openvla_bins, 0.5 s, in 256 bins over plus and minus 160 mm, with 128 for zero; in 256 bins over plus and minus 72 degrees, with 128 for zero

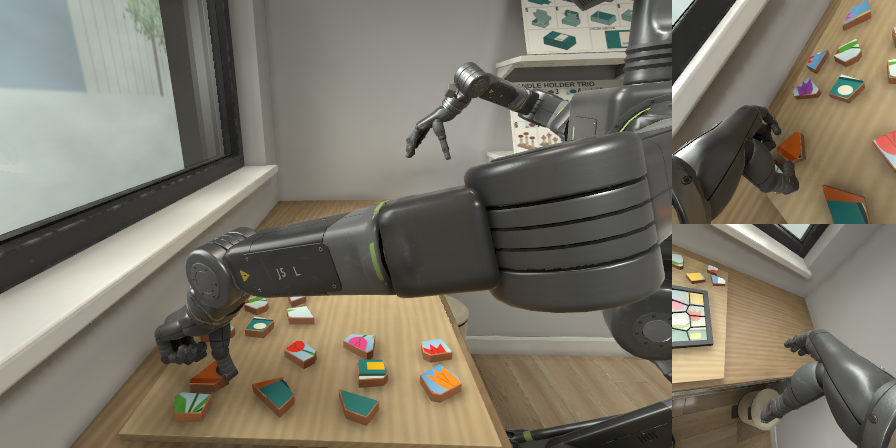R 266 -202 1055, 3 95 31, -81 -16 57, 96, tips 15 -12 123, 21 106 124, 4 106 125, -13 107 122, -28 104 102. L -183 209 525, 2 95 31, 80 17 -58, 28, tips 16 -17 106, 16 -77 108, 6 -44 75, -10 -40 66, -21 -39 59. Base. Camera 395, -3 -95 -31

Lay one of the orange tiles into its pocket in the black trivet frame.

128 128 128 128 128 128 255 128 128 128 128 128 128 128 128 128 128 128 128 128 128 128 127 143 133 127 127 128 75 128 128 128 128 128 128 128 128 128 128 128 128 128 128 128 128 128 128
